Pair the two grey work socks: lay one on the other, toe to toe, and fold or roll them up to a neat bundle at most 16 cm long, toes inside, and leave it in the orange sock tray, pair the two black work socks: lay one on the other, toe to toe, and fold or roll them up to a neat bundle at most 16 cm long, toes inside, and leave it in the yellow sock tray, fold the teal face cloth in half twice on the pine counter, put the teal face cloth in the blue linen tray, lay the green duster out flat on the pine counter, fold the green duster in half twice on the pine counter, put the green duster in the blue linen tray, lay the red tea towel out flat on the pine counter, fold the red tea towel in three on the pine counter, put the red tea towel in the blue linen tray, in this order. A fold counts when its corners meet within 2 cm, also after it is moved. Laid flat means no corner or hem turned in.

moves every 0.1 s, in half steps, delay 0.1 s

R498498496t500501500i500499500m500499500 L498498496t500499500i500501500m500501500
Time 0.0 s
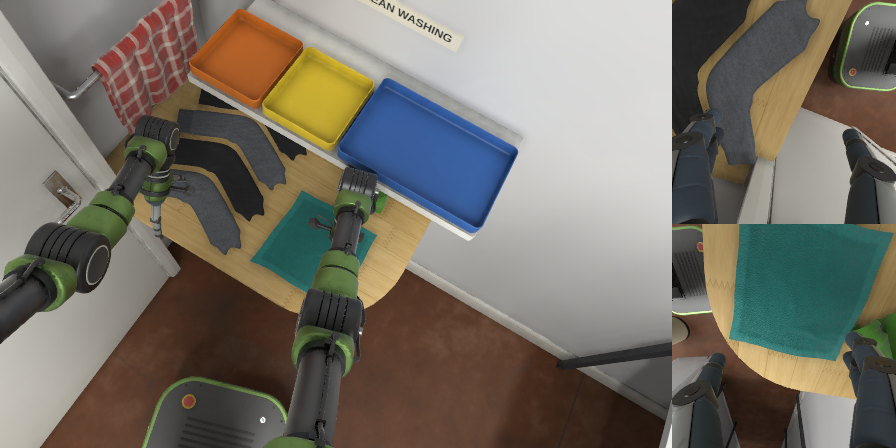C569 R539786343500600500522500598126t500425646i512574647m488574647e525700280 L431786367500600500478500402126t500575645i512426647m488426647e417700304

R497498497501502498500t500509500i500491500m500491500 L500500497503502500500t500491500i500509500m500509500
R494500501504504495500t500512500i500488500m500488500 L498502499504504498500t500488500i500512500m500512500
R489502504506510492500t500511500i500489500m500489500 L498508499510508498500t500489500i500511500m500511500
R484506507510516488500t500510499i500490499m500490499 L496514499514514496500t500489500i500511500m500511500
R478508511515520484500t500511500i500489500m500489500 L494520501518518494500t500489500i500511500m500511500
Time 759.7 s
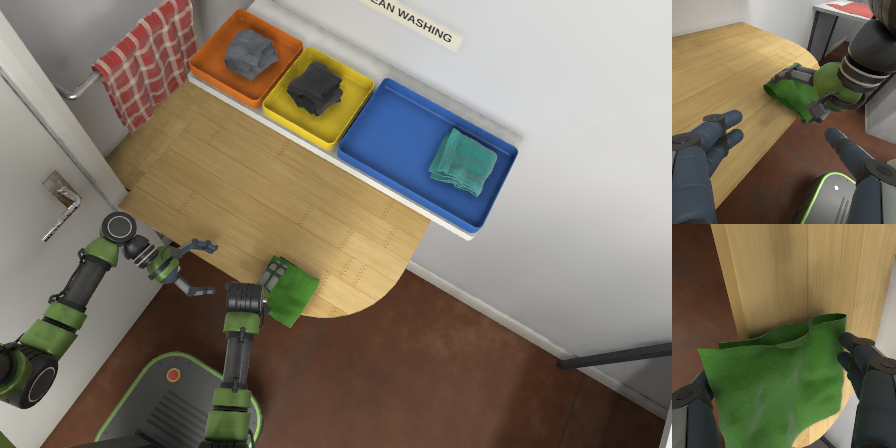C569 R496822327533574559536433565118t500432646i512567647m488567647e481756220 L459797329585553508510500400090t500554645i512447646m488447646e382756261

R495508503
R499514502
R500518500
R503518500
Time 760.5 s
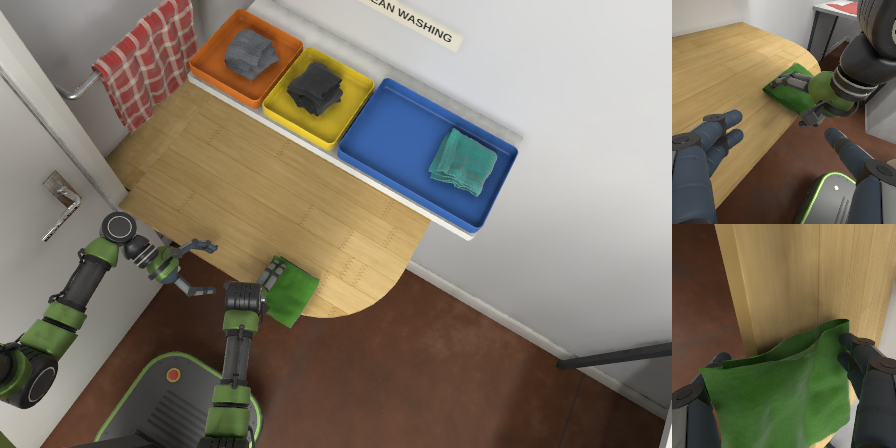C569 R496826328533574559536433565118t500432646i512567647m488567647e481756222 L459797329585553508510500400090t500554645i512447646m488447646e382756261

R517502495
R517502495
R515500497
R513500497
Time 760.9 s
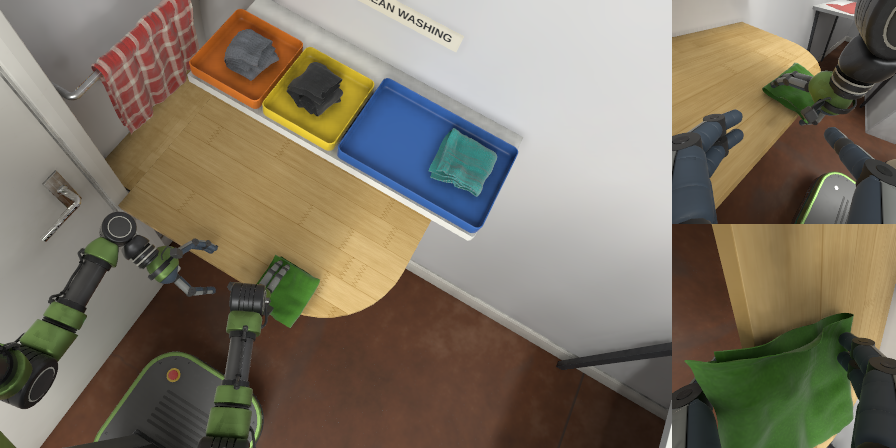C569 R499827327533574559536433565118t500432646i512567647m488567647e481756221 L459797329585553508510500400090t500554645i512447646m488447646e382756261

R510498498
hold
hold
hold
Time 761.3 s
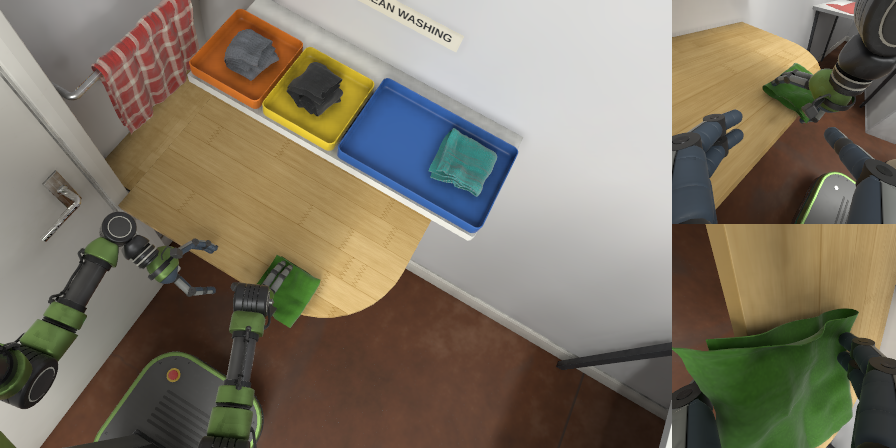C569 R500827327533574559536433565118t500432646i512567647m488567647e481756221 L459797329585553508510500400090t500554645i512447646m488447646e382756261

hold
R500496497501502498500t500497500i500503500m500502500 L500500497503502500500t500491500i500509500m500509500
R500492497504502498500t500495500i500505500m500505500 L500502497506504499500t500487500i500513500m500512500
R498490496505500497500 L500504497511508499500t500488500i500512500m500512500
R497490497508500496500t500496500i500504500m500504500 L500506497517512498500t500488500i500512500m500512500
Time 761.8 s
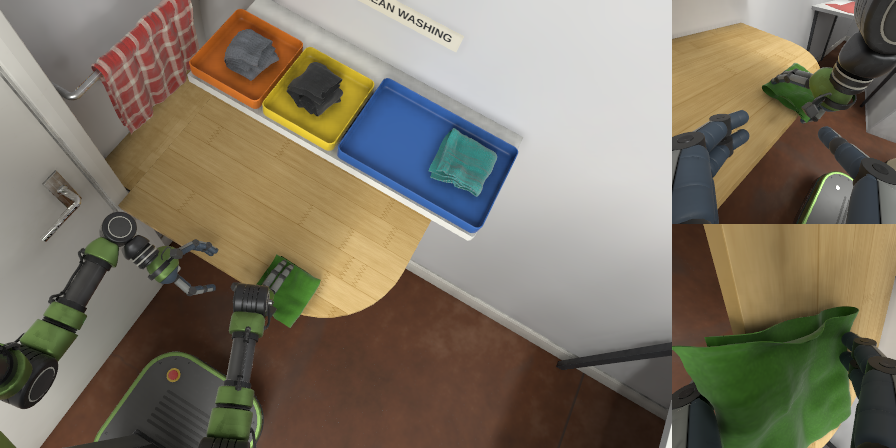C569 R501826327534573559536432563126t500427646i512572647m488572647e481756220 L459797329585552508508502400068t500543645i512458646m488458646e382756261

R497490497 L500508497523516498500t500497500i500502500m500502500
R498492499508500496500 L501510498527520496500t500492499i500506500m500506500
R500492497 L501512498528520497500t500499500i500501500m500501500
R501492496505500497500 L501512498529522496500t500493499i500506499m500506499
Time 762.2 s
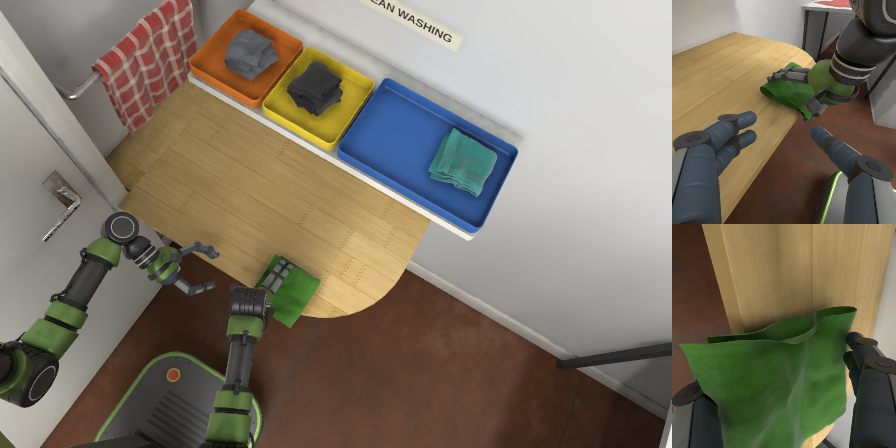C569 R500825327535570562535429561126t500425645i512574647m488574647e481757218 L460799329586550507499515401055t500535645i512464646m488464647e382756262

R499492494505500497500 L503514497529522496500t500499500i500503500m500503500
R499492492507500495500 L504514498529522496500t500495500i500504500m500504500
R497492487508500496500 L504514498528520497500t500501501i500501501m500501501
R497492485509500495500 L504512498528520497500
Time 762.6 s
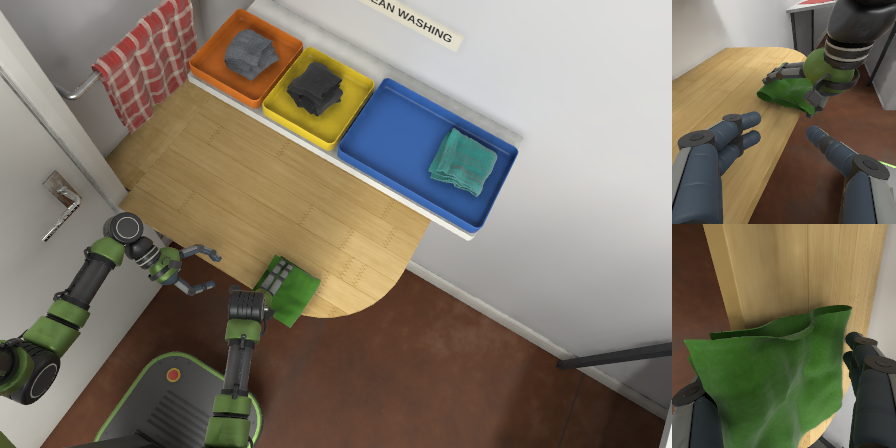C569 R500824326536568564533426559126t500425645i512574647m488574647e481757217 L460801329588547504489529405048t500532645i512467646m488467646e382756263

R497494482509500495500 L504512498528520497500
R497496482509500495500 L505514497529522496500
R497496482509500495500 L505514497529522496500
R495496481509500495500t500501500i500499500 L505516497529522496500
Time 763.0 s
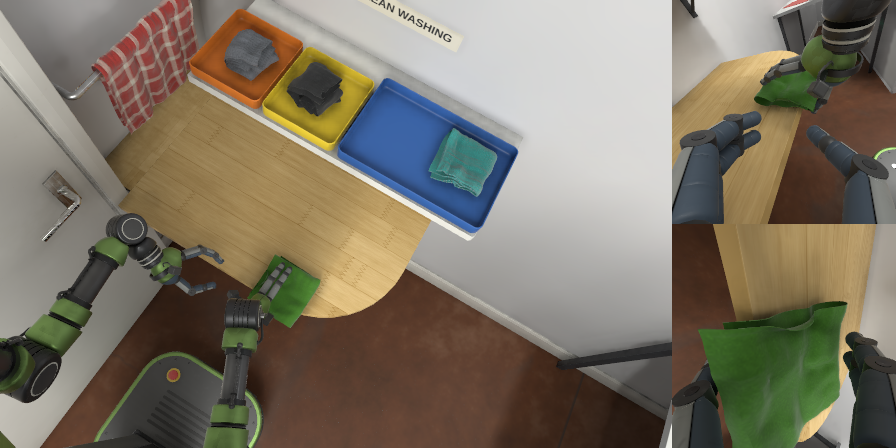C569 R500823324538563567531422555126t500425645i512574647m488574647e481757211 L461803329590545501479545413050t500534646i512467647m488467647e383756264

R495496481509500495500t500505502i500496501m500496501 L505514497527520496500
R496496479509500495500t500501500i500499500m500499500 L507516498527520496500
R498498480509500495500t500505502i500496501m500496501 L508516496528520497500
R497500482509500495500t500501499i500498499m500499499 L508516496529520496500
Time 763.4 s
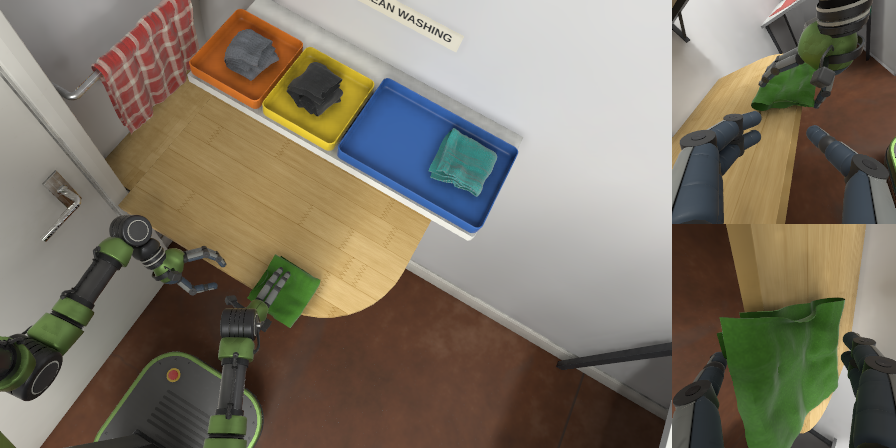C569 R499823321540559570529419552126t500427646i512572647m488572647e481756207 L462805328590543498472556422050t500534646i512467647m488467647e383757265

R498500483509500495500t500501500i500499500m500499500 L508514496529520496500
R499498486t500506501i500495501m500496501 L508514496529522496500
R500496484507500495500t500501500i500500499m500501500 L508516496529522496500
R500498484507500495500t500504501i500496501m500497501 L508516496529522496500
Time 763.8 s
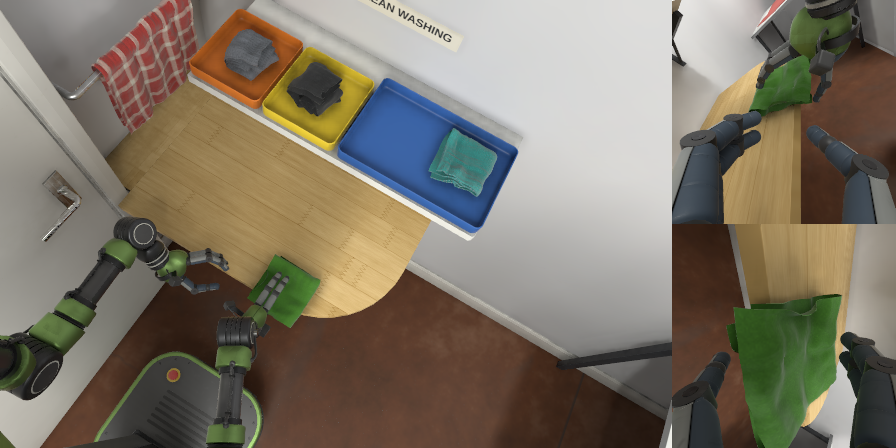C569 R499823319541555573527417548119t500432647i512568648m488569648e481756203 L463808328591541494465568436050t500534646i512467647m488467647e383757266

R500498484508500496500t500499498i500499499m500500499 L511516496528520497500
R499498486509500495500t500501499i500497500m500498499 L512516494528520497500
R500498484509500495500t500501499m500498499 L515516494528520497500
R499498486509500495500t500503499i500497499m500497499 L516518493529520496500
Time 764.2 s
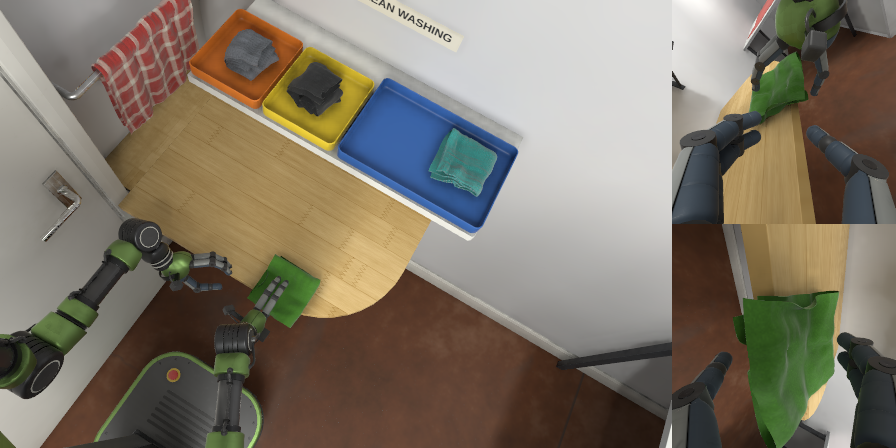C569 R499822316543550575525414544115t500433646i512565647m488567647e481755199 L465811327591541489459578453050t500534646i512467647m488467647e383757266

R499498486508500496500t500504499m500496499 L519518492529520496500
R499498486509500495500t500504500i500496500m500496500 L522518492529522496500
R500498484509500495500t500502500i500498500m500499500 L524518489529522496500
R500498484509500495500t500507501i500494501m500495501 L527518489529522496500
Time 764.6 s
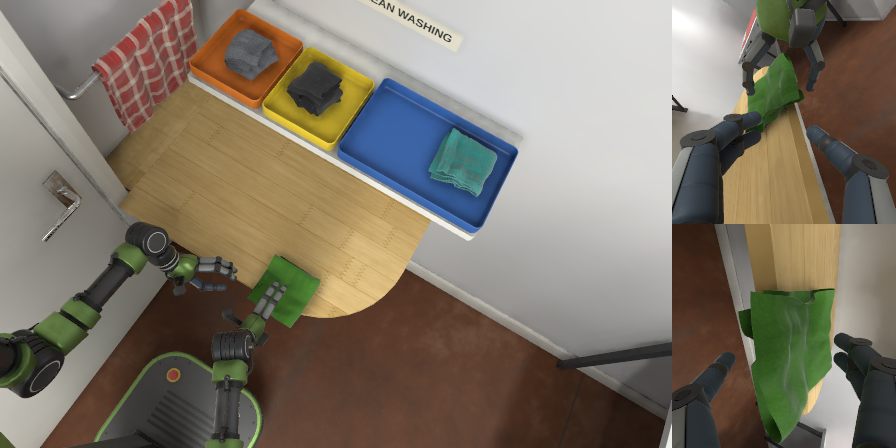C569 R499822315544546577523411540107t500437646i512561647m488563647e481755196 L469814326590540485457586471050t500534646i512467647m488467647e383757267

R500498484509498495500t500503500i500497500m500497500 L529518487529520496500
R500500484509500495500t500503500m500497500 L530520488528520497500
R500500484511500493500t500508501i500494501m500493501 L531520487528520497500
R499500486511500493500t500501500i500499500m500499500 L531520487528520497500
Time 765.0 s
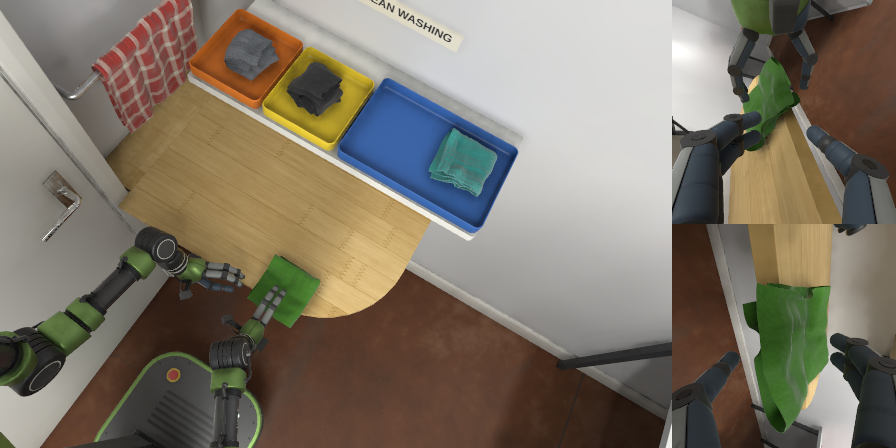C569 R500822312545540579520409535098t500443646i512557647m488558647e482754193 L474817324589541481457589489050t500534646i512467647m488467647e384757268

R499500489t500506500i500494500m500495500 L530518488527520496500
Rt500498499i500501499m500500499 L527516489524518496500
Rt500504500i500498500m500498500 L522512492519514495500
Rt500497500i500502500m500501500 L516510493515510497500
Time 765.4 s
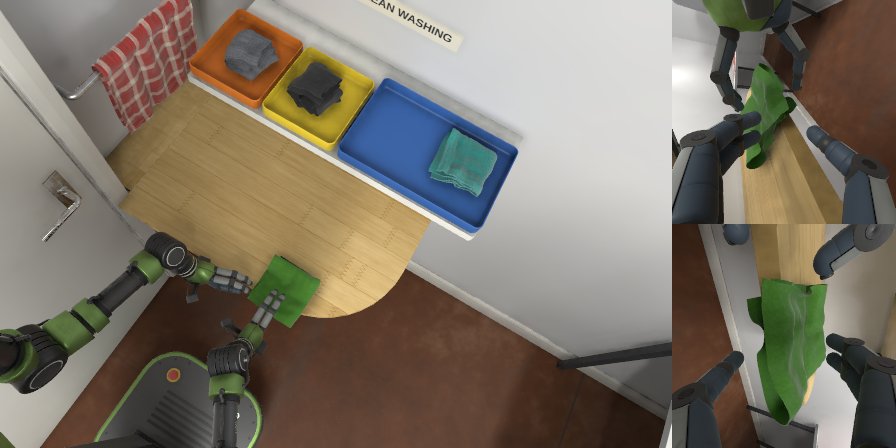C569 R500822311546537581518407532092t500446646i512554647m488555647e482754192 L478820323588542478458591506050t500534646i512467647m488467647e385757269

hold
hold
hold
hold
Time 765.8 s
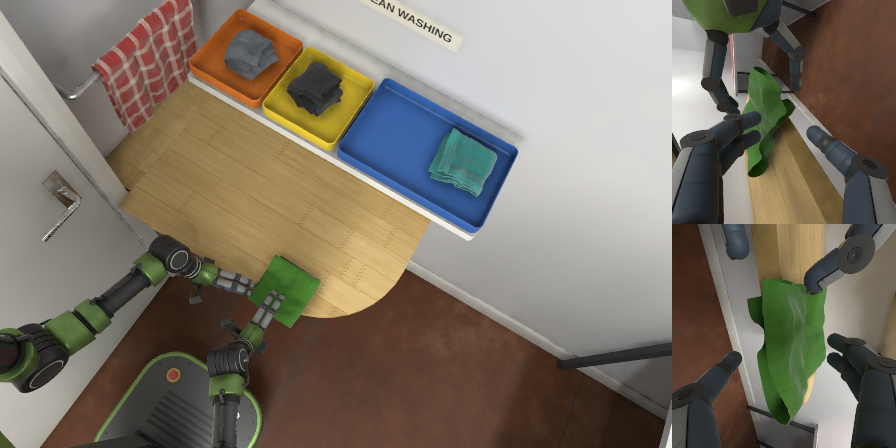C569 R500822311546537581518407532095t500443646i512555647m488556647e482754192 L479821322588542477459591510050t500534646i512467647m488467647e385757270

L505498497
L511498496
L517498495
L517498495
L517496495
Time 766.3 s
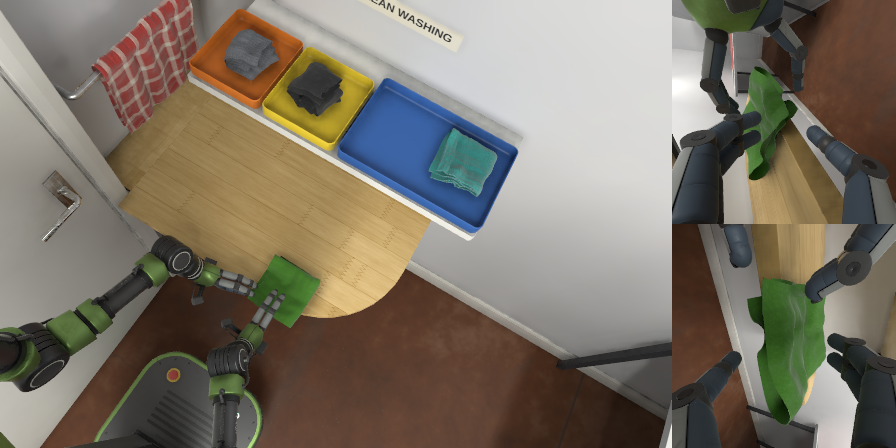C569 R500822311546537581518407532095t500443646i512555647m488556647e482754192 L481821322588542477459591510050t500534646i512467647m488467647e385757270

L517496495
L514496496
L514494496
L512494494
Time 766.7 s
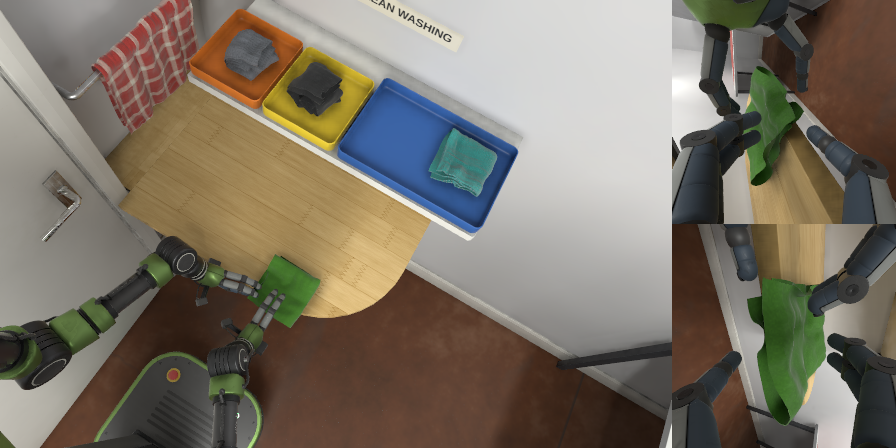C569 R500822311546537581518407532095t500443646i512555647m488556647e482754192 L484820321588542477459591510050t500534646i512467647m488467647e386757271

L512494494
L511494493
L509492495t500499500i500501500m500501500
L508490494t500496499i500504499m500504499
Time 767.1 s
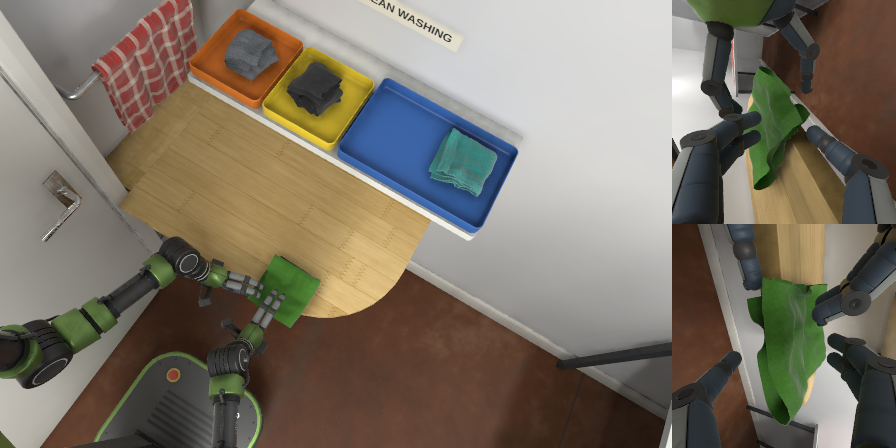C569 R500822311546537581518407532095t500443646i512555647m488556647e482754192 L486820321588542477459591510050t500534646i512467647m488467647e387757271

L507488495t500499500i500501500m500501500
L504486495
L503486497t500499500i500501500m500501500
L500486497t500496499i500504499m500504499
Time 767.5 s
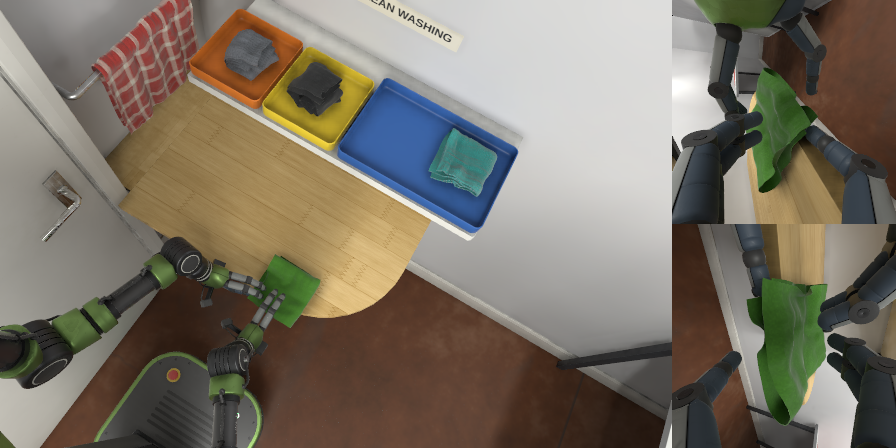C569 R500822311546537581518407532095t500443646i512555647m488556647e482754192 L487818320588542477459591510047t500532646i512469647m488469647e387757271

L498486499t500499500i500501500m500501500
L498486499t500496499i500504499m500504499
L498484499t500501500i500499500m500499500
L498486499t500496500i500503500m500503500
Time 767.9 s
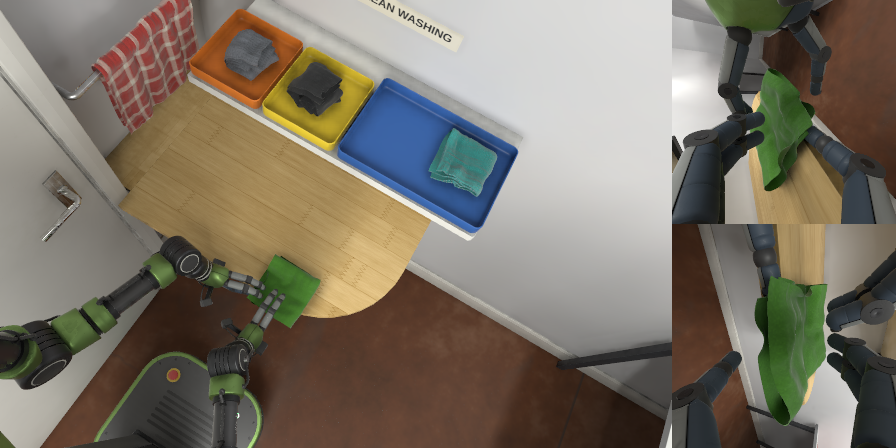C569 R500822311546537581518407532095t500443646i512555647m488556647e482754192 L487816320588542477459591510040t500529645i512472646m488472646e386757271

L500488497t500501501i500499501m500499501
L503488497t500495500i500504500m500504500
L507488495t500498500i500502500m500502500
L509490495t500495499i500504499m500504499
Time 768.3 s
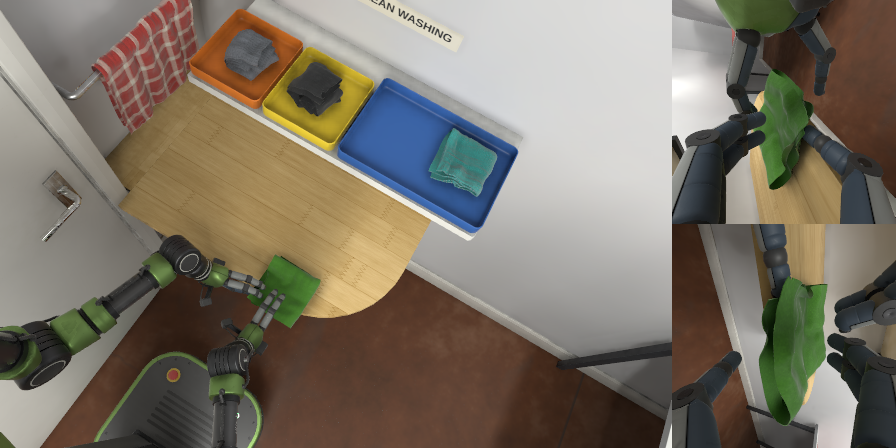C569 R500822311546537581518407532095t500443646i512555647m488556647e482754192 L487814320588542477459591510036t500526645i512474646m488474646e386757271

L509494495t500501500i500501500m500501500
L507496495t500501500
hold
hold
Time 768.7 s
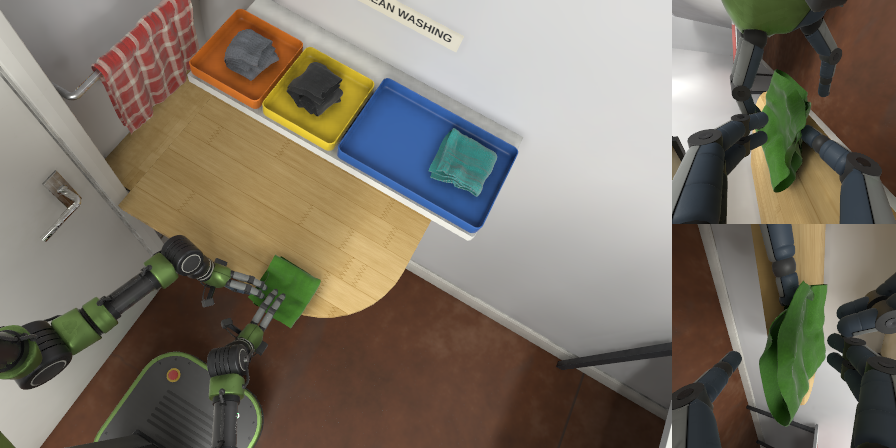C569 R500822311546537581518407532095t500443646i512555647m488556647e482754192 L489813319588542477459591510035t500526645i512475646m488475646e386757271

hold
L496500499498500493500t500498500i500502500m500502500
L492500501497498487500t500497500
L489502501497498482500i500503500m500503500
L490502502496496479500
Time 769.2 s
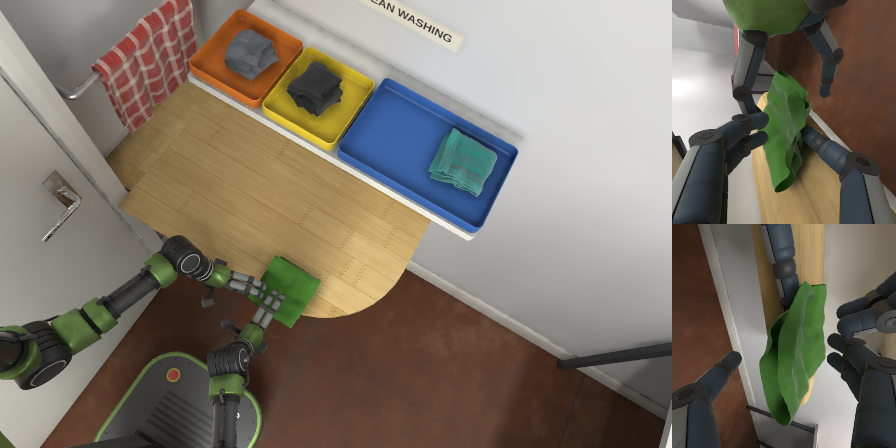C569 R500822311546537581518407532095t500443646i512555647m488556647e482754192 L488813320589539477462592509031t500524645i512476646m488476646e386757270

L489504501495496478500t500493498i500506499m500506499
L489504501494496479500t500496500i500504500m500504500
L490504502495496481500t500497501i500504501m500504501
L493506502497496482500t500501501i500501500m500501500
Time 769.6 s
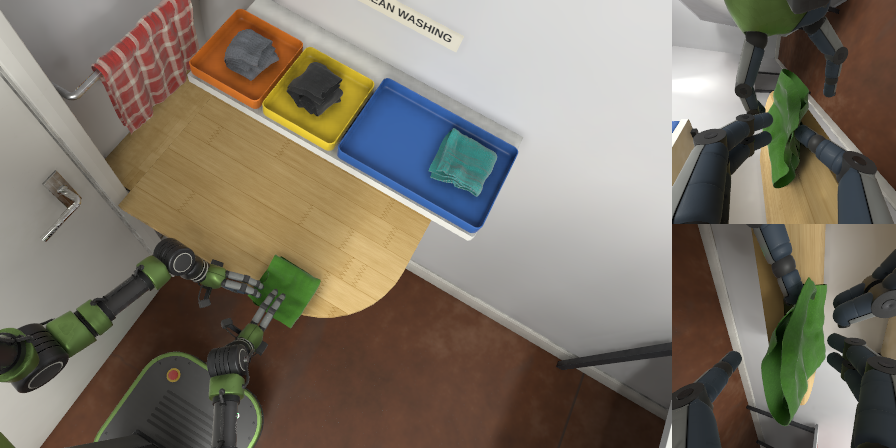C569 R500822311546537581518407532095t500443646i512555647m488556647e482754192 L487814320593529478472596506022t500520644i512480646m488480646e385757269

L494506501497498487500t500494498i500505498m500505498
L496506499t500496500i500505500m500505500
L496504499i500503501
L498504499t500498501i500503501m500503501
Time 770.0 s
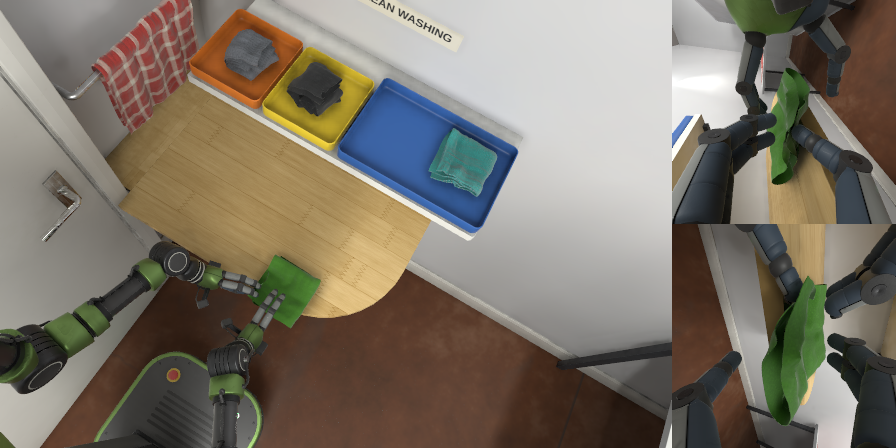C569 R500822311546537581518407532095t500443646i512555647m488556647e482754192 L486815320595521479479598504015t500516644i512484645m488484646e384757269

L498504499t500501500i500501500m500501500
L498504499t500496499i500504499m500504499
L498506499t500498500i500503500m500503500
Lt500497501i500504500m500504500
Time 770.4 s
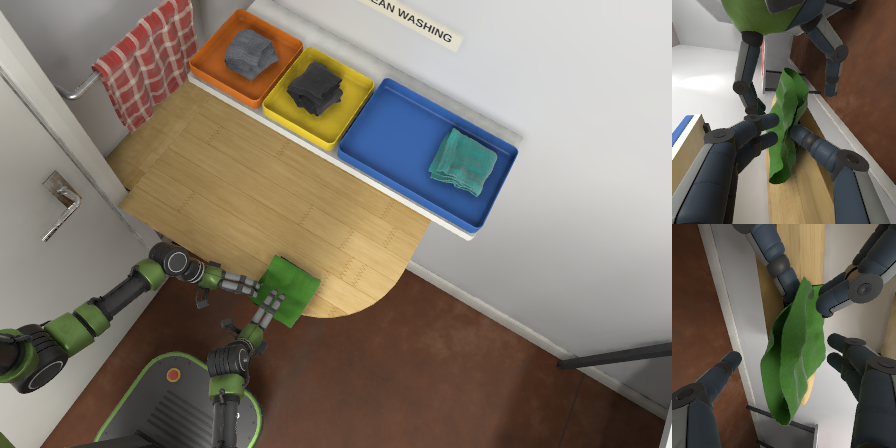C569 R500822311546537581518407532095t500443646i512555647m488556647e482754192 L486815320595521479479598504011t500515645i512487646m488487646e385757269

L498506499t500497501i500504500m500504500
Lt500496500i500505500m500505500
L497504497t500495500i500505500
Lt500495500i500505500m500504500
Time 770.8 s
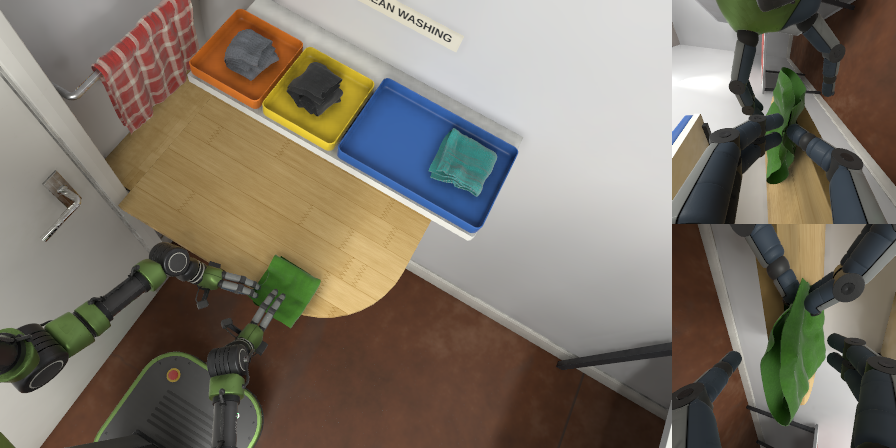C569 R500822311546537581518407532095t500443646i512555647m488556647e482754192 L486816320595521479479598504001t500511645i512492646m488492646e385757270

L498500499t500495500i500505500m500505500
Lt500494500i500506500m500505500
Lt500498499m500506499
Lt500491496i500507497m500507497
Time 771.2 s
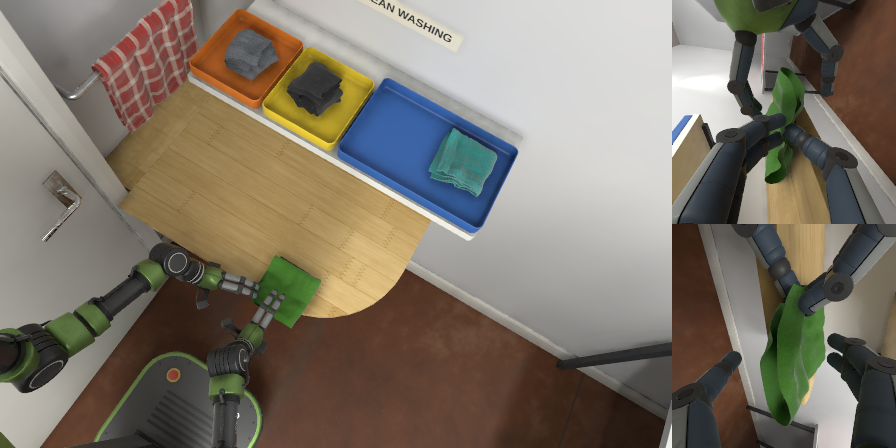C569 R500822311546537581518407532095t500443646i512555647m488556647e482754192 L486817320595521479479598504000t500509647i512494648m488494648e385757270

Lt500484493i500513494m500512495
Lt500479490i500516492m500515493
hold
Lm500514493
hold
L498498499
L498492499
L497488497
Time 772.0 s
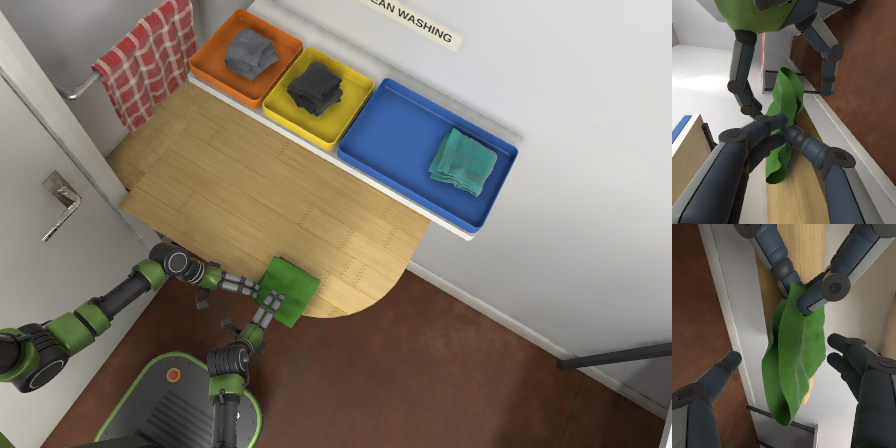C569 R500822311546537581518407532095t500443646i512555647m488556647e482754192 L486817321595521479479598504000t500507646i512495648m488496647e385757270

L497484497
L497482497501500498500
L500482497
L500482497
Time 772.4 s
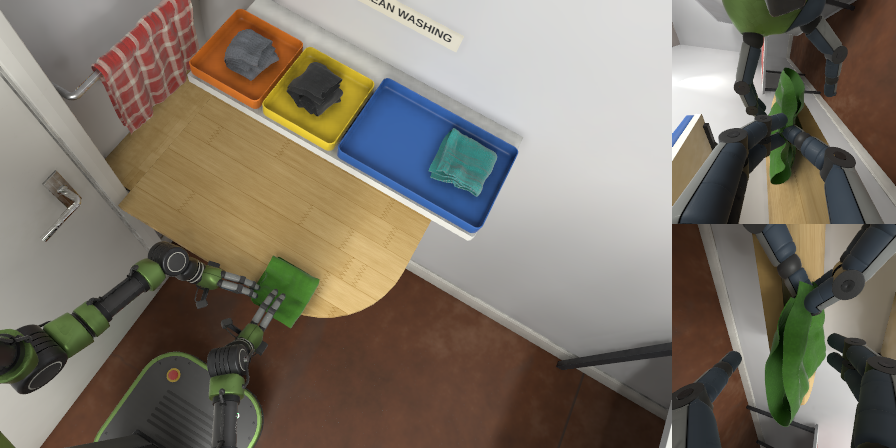C569 R500822311546537581518407532095t500443646i512555647m488556647e482754192 L485814320595521479479598504000t500507646i512495648m488496647e384757269

L501482496
L499482494
L499482494
L499484494
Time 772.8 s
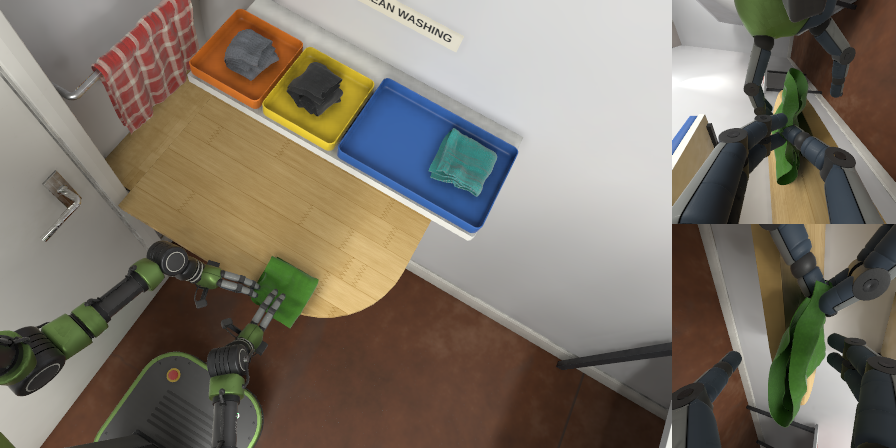C569 R500822311546537581518407532095t500443646i512555647m488556647e482754192 L486812320596521479480598505000t500507646i512495648m488496647e383757268

L499488494
hold
hold
hold
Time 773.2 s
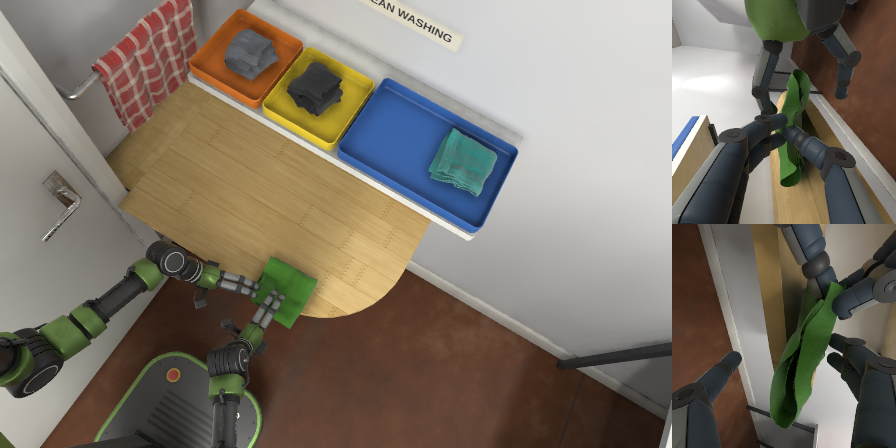C569 R500822311546537581518407532095t500443646i512555647m488556647e482754192 L486810319595521479480598505000t500507646i512495648m488496647e383757267

hold
L498506499
L497514500500502500500
L496520502500504503500
L497520503
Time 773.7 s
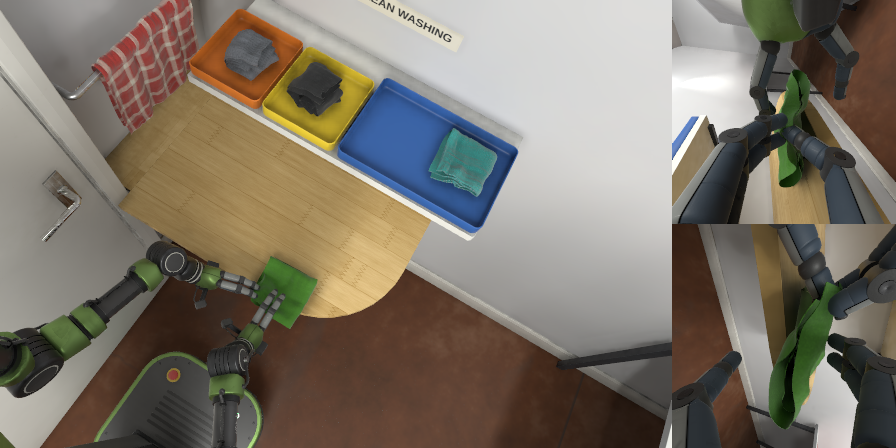C569 R500822311546537581518407532095t500443646i512555647m488556647e482754192 L486812320595521478480598505000t500507646i512495648m488496647e383757268

L496522502500504503500
L496522502500504503500
L496522502
L496520502500504503500
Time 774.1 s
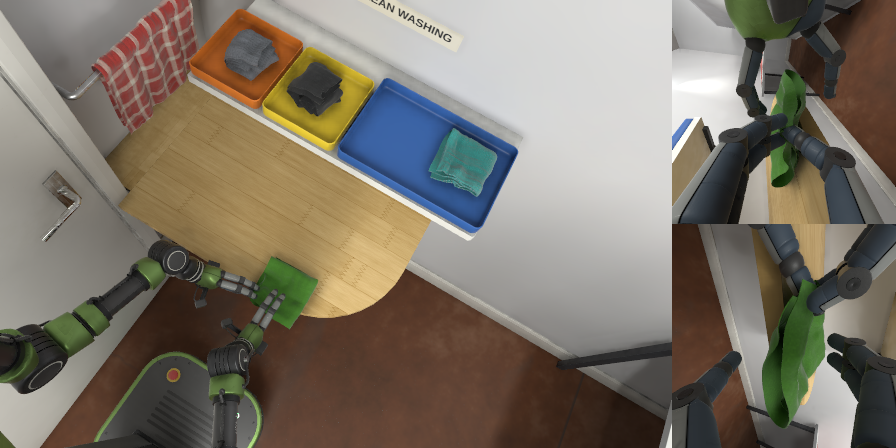C569 R500822311546537581518407532095t500443646i512555647m488556647e482754192 L485815320594522476478597505000t500507646i512495648m488496647e385757270

L496522502502504504500
L496520502i500515492
Lt500487493i500510494m500509495
Lt500497497i500502497m500500498
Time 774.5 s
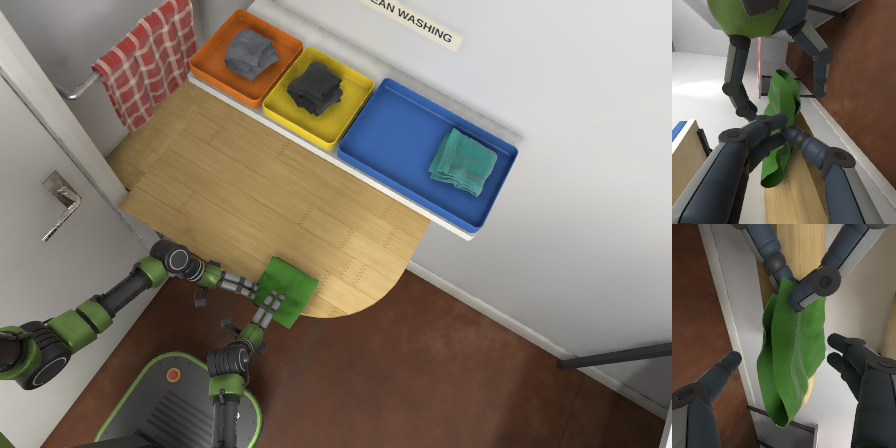C569 R500822311546537581518407532095t500443646i512555647m488556647e482754192 L485818320594524474477597506000t500507646i512495648m488496647e386757271

Lt500504499i500496499m500495499
Lt500505500i500495500m500494500
Lt500505500i500495500m500494500
Lt500502500m500497500
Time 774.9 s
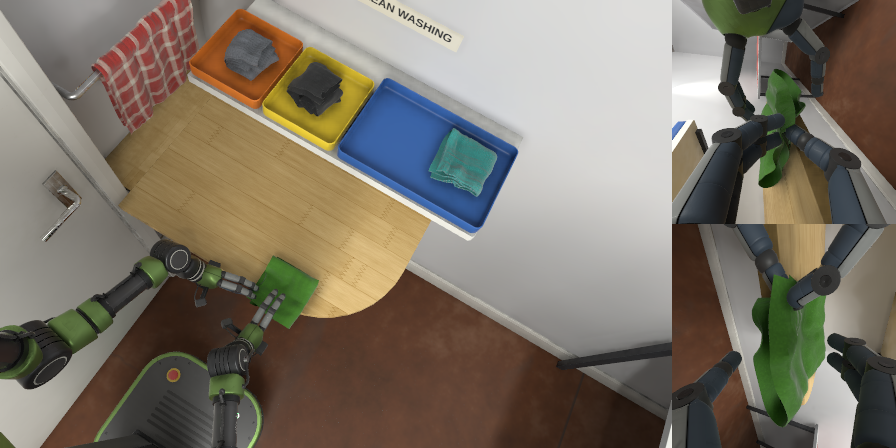C569 R500822311546537581518407532095t500443646i512555647m488556647e482754192 L485819321594524474477597506002t500510645i512491647m488491646e386757271

Li500499500
Lt500502500i500498500m500498500
hold
L501498498t500504500i500496500m500496500
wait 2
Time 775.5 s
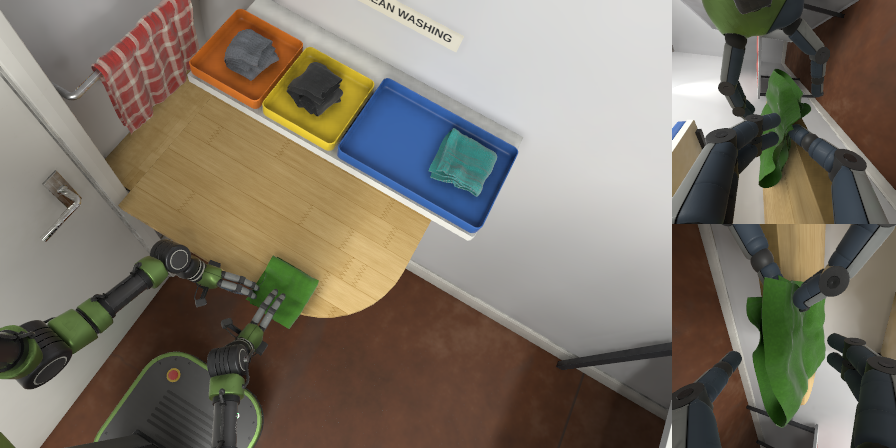C569 R500822311546537581518407532095t500443646i512555647m488556647e482754192 L485819321594524474477597506011t500515645i512487647m488487646e386757271

hold
L498500499t500502500i500497500m500497500
hold
Lt500504500i500496500m500496500
L498500499
L498502499t500504500i500496500m500496500
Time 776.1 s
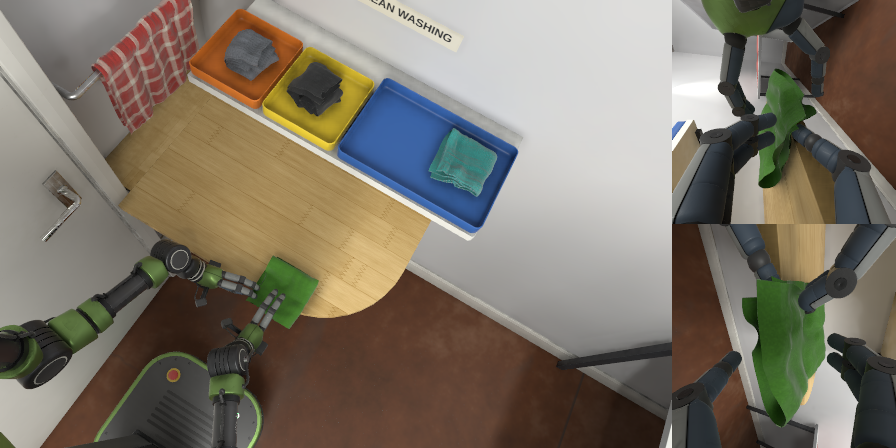C569 R500822311546537581518407532095t500443646i512555647m488556647e482754192 L485819321594524474477597506019t500519645i512482647m488482646e386757271

L497502500t500503500
L496504499t500504500i500496500m500496500
L494504501t500504500i500496500m500496500
L494506501t500504500i500496500m500496500
